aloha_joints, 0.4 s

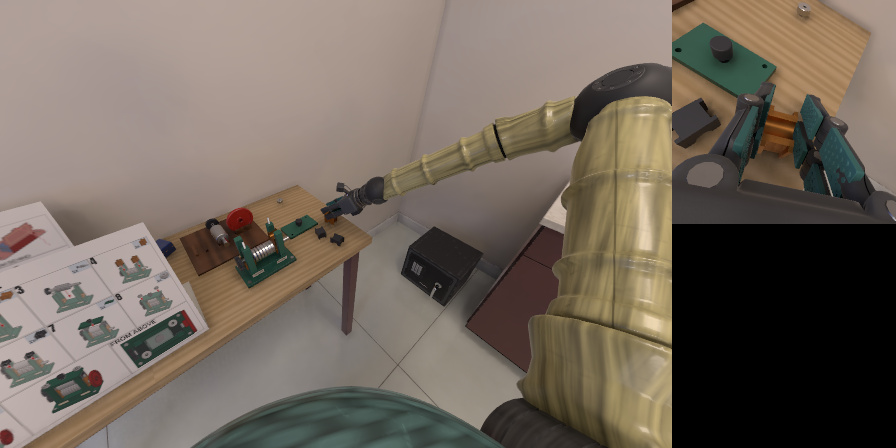R joints 127 41 30 110 73 1 36, 818 -155 836, 53 57 -63, 74 -68 0, 30. Torso joints 502. Camera 133 -20 1359, 74 -17 -65, -23 -97 0
[2.222, 0.711, 0.522, 1.923, 1.272, 0.010, 0.636, 0.26, 0.502]

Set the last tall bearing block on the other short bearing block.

[2.264, 0.658, 0.518, 1.915, 1.315, 0.010, 0.673, 0.17, 0.502]
